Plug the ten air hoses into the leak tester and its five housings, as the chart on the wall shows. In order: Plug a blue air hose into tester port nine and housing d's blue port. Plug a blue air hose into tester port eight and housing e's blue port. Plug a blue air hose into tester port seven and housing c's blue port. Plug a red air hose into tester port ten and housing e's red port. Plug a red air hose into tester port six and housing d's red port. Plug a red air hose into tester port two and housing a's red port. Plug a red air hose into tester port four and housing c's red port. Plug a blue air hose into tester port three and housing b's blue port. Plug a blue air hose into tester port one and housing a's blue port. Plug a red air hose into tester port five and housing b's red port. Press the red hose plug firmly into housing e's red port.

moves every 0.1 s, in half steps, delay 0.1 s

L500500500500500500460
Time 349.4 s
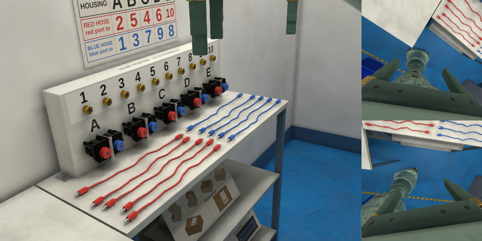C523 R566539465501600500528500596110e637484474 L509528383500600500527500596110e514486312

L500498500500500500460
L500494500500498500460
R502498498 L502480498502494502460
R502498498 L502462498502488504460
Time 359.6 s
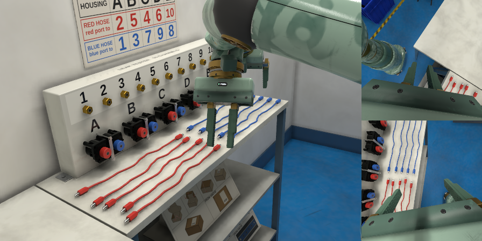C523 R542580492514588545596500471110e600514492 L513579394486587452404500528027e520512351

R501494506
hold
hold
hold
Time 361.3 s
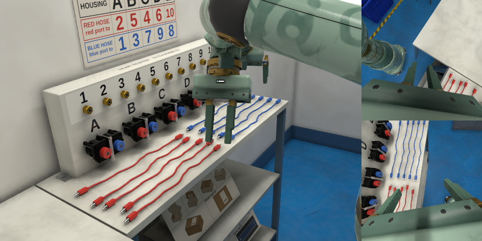C523 R544579500515587548595500470110e601514498 L512579402485587452405500530027e518512359

B517475486
B519471485
B520468483
B522466481
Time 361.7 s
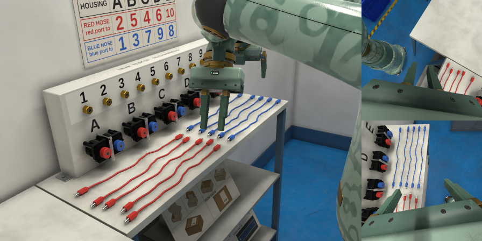C523 R545580514517587547594500466110e602514508 L511579417483587453406500534027e516512371

B525463479
B526460478
B527458477
B527458477
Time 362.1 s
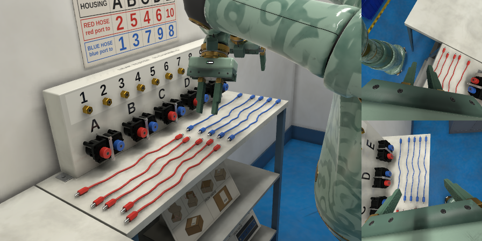C523 R551580539520587545591500460110e608514531 L509580445480587454408500540027e511512401

L502498498 B528456476
B528456476
B529455476
B528456476
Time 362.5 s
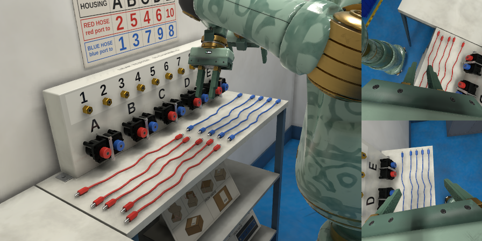C523 R558580563523587544588500453110e614514551 L510579472477587456411500546027e509512429

B528457476
B527459477
B526460478
B524462479
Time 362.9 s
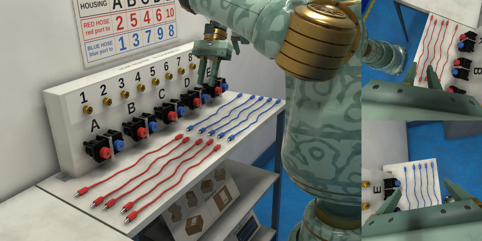C523 R566580584526587542585500448110e620514566 L512579496474587457414500552027e508512449

B523464481
B521468482
B519471484
B517474486
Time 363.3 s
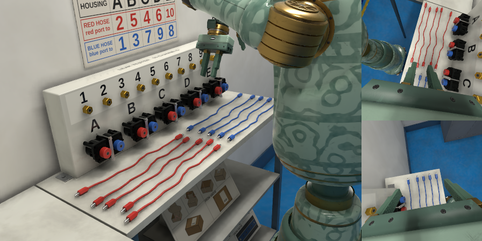C523 R575580604529587541582500443110e629514586 L516579520472587459418500557027e509512477

B514478488
B512482490
B510486492
B507491495
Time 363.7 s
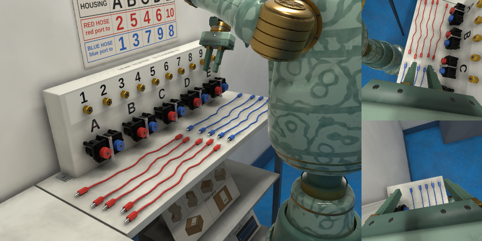C523 R580580614530587540580500440110e633514594 L519579532471587460419500559027e510512489

B503495497
hold
hold
hold
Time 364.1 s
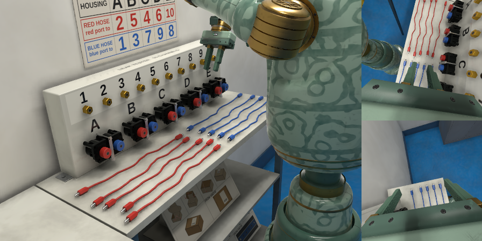C523 R581580616530587540580500440110e634514595 L519579534470587460420500560027e511512491

hold
hold
hold
R500500498500500500460 L500500496
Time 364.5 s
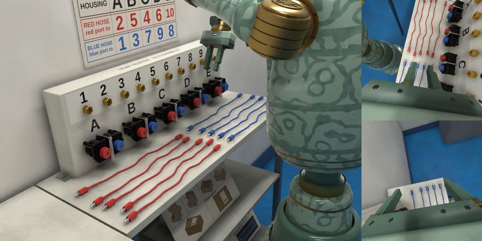C523 R581580616530587540580500440110e634514595 L519579533470587460420500560027e511512491

R500502498500500500460 L500502496502500498500
R498512496500500500460 L499514494509500495500
R496528496500500500460 L497530492513500489500
R492552499500500500462 L495554493520500486500
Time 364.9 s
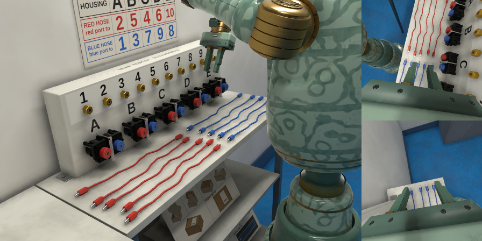C523 R580583615530587540580500440035e633515596 L519583532474590464420500560027e505514488

R488574503 L492576499524500483500
R487592507500498500500 L491594507524500481500
R487600509 L489602513522498484500
R487606511 L488608515515498490500
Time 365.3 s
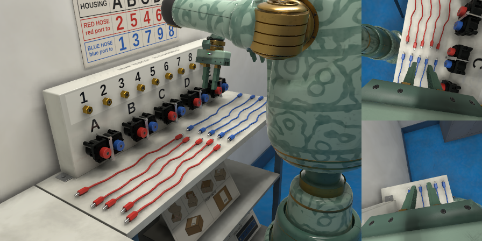C523 R578601616531587540580499440027e626522598 L517601533485597480420500559027e495528482

R485608512 L487608513509500495500
R482606514 L484606514
R480596514 L482596516
R481576512 L482578514
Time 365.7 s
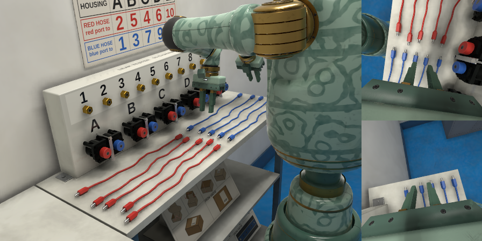C523 R574623619531587539580499440027e616533598 L513623537487598483420500559027e497542483

R483556510 L483556512502500500500
R489530507 L487530509
R494512503 L494512503
hold
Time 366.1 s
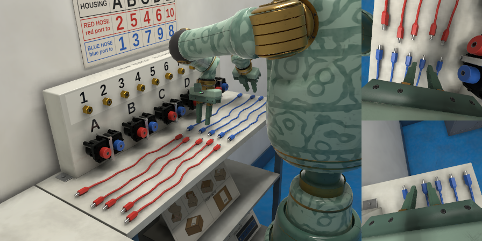C523 R571631621530587540580499440027e612538598 L511631538488598483419500559027e500548484

R500500500
hold
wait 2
R500500498 L500500500
R502504498 L500504500
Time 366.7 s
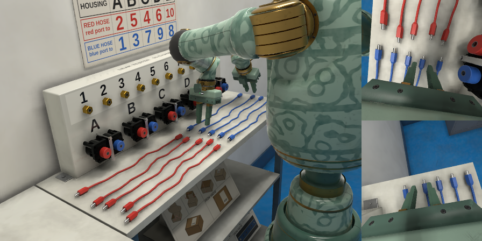C523 R571631621530587540580500440027e612538598 L511632538487598483420500559027e500548484

R505514494502500500500 L498514498
R507524493 L498522498500502500500e506522497
R507532493 L498530500e510528499
R504530496 L498530500
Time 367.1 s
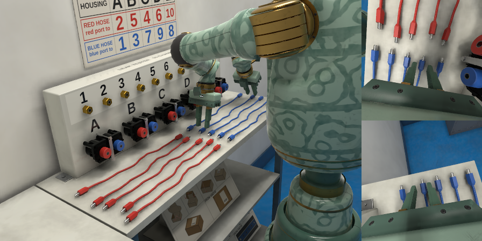C523 R572635620530586540580500440027e611541597 L510636538487598483420500560027e501552484

R502522498 L500522500
R500510498 L500510500
hold
hold
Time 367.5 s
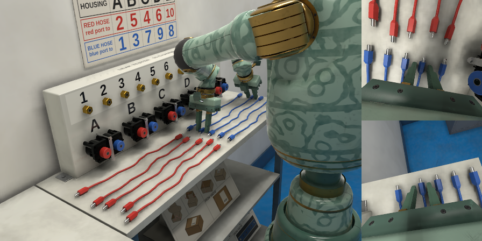C523 R573638620530586541580500440026e610542597 L510639538487598483420500560027e502554484

R500502498500500500474 L500500500500500500473
hold
hold
hold
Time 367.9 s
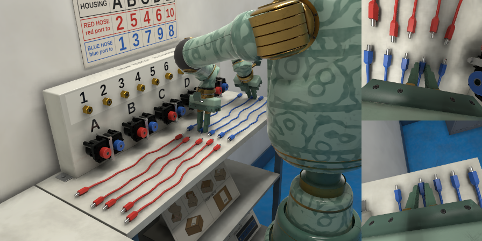C523 R573638619530586541580500440015e610543597 L510639538487598483420500560015e503554484

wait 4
L498500502
hold
hold
hold
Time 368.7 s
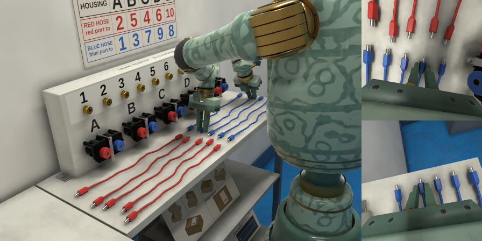C523 R573638619530586541580500440015e610543597 L510639539487598483420500560015e503554484

hold
R500500502 L502496500
R500492502 L502488500
R500482502 L500476500500502500500
R498466498500496500500 L498458500502506502500
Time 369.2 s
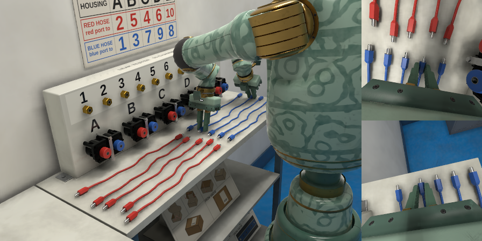C523 R572637620530586541580500440015e611541597 L510637539487598484420500561015e502552484

R496454496500492500500 L498440498504512504500
R489446493500484500500 L500426496505520507500
R481442488500474500500 L501416494507528509500
R472442483500468500500 L501412490509532509500
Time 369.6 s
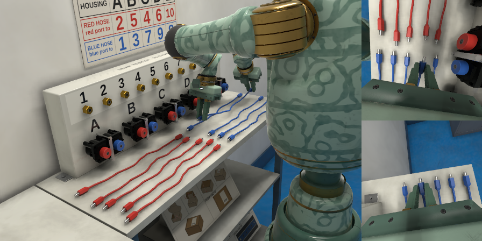C523 R570626618524587544587501451015e614535598 L510622538480598490430493571015e495541482

R464444476500466498500 L501412490511534509500
R459446473500464498500 L501410490513536510500
R459448473500464500500 L501410490513536510500
R459448471500464500500 L501410490513536508500e474438465
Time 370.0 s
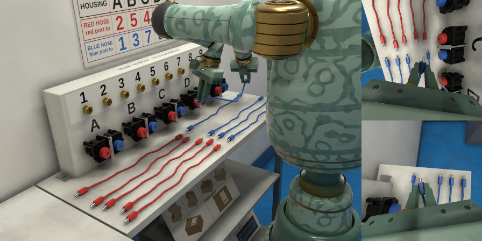C523 R562615613513586549597500475015e615528598 L510604536473596505451481585015e488525476

R459448471500462500500 L503412492513536508500e476442461
R457446471500462500500 L505418494513536506500e478452461
R457446471500464500500 L506430501515536506500e482460464
R457450469500464500500 L510462515516536504500
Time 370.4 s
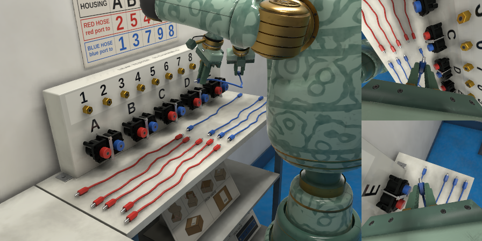C523 R554605608500586550600500498015e615523598 L511588535472594520473472592015e485517470

R457448471500464500500 L515494530516536502500
R459448469500462500500 L519528544516536502500
R457446469500462500500 L522548555516536502500
R457448469500464500500 L523560561516536500500
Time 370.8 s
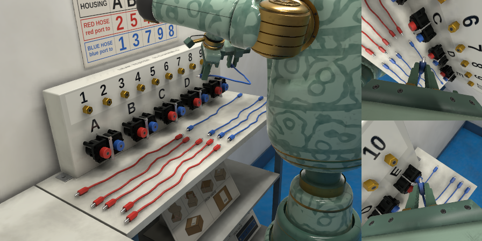C523 R545594602487586549597500526015e615517597 L514589542478590537498461592015e483517467

R457448469500464500500 L523564561518538498500
R459450471500464500500 L523564561519536496500
R461456473500464500500 L526564559519536496500
R460476481500462500500 L526566559517536494500
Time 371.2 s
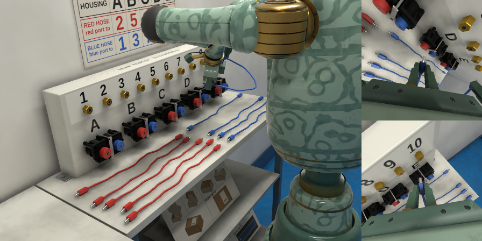C523 R536583595473586543585500553015e614511596 L519604557493584553524450583015e485534471

R463498490500462500500 L526566559517536494500
R466522502500464500500 L524564559517536492500
R471538511500466500500 L520558555515534492500
R474538513500472500500 L515548544513528493500
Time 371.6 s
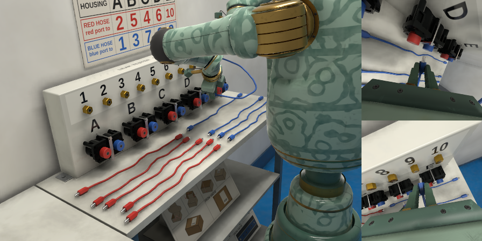C523 R528586595463586534568499573015e613514597 L524617569512578561541440569015e490548474

R481530510500480500500 L510534533509520495500
R489518505500488502500 L506520521506510497500
R496506502500494502500 L503508508502504498500
hold
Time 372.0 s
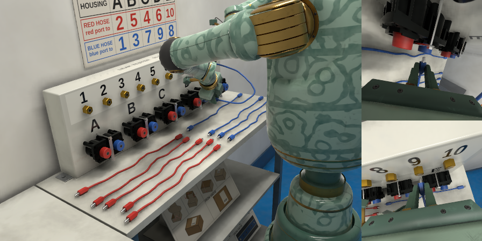C523 R525591596459586530560500580015e613517597 L526622574520575563546436562015e493552477

R500498500 L500500500500500500500
R500500500
hold
hold
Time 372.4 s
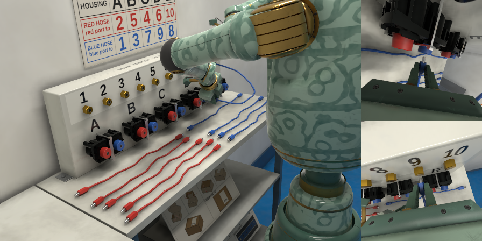C523 R525591597459586530560500580015e613517597 L526623574521575563546436562015e494552477

hold
hold
hold
L502498498
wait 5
R500498500500498498500 L496498498500502500500
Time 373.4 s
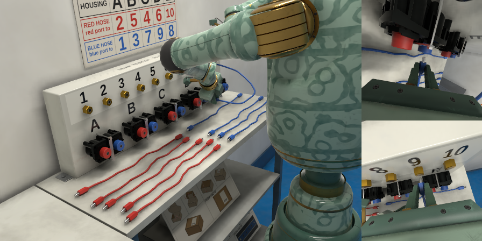C523 R525591597459586530560500580015e613517597 L526622574521575563546436562015e493552477

R500496502498498498500 L492498497
R498496502 L490498497500502500500
R498496504 L492498499500502500500
R493498505 L491498505
